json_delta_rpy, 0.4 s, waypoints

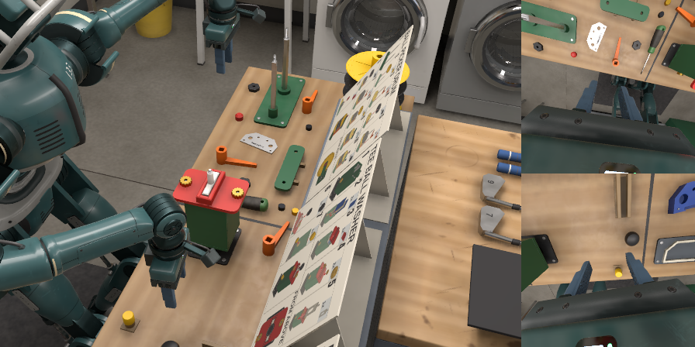R 469 -236 147, 0 1 -100, 14 -99 -1, 62. L 381 313 298, 0 1 -100, 0 -100 -1, 39. Base. Camera 823 -865 1137, -20 69 -69, 96 29 1

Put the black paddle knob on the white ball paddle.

{"right": {"position": {"x": 3.0, "y": -60.8, "z": -64.8}, "rotation": {"roll": -0.4, "pitch": 0.1, "yaw": 2.0}}, "left": {"position": {"x": 0.1, "y": -0.3, "z": -0.1}}, "base": {"forward": 0.0, "left": -0.1, "turn_left": 0.0}}
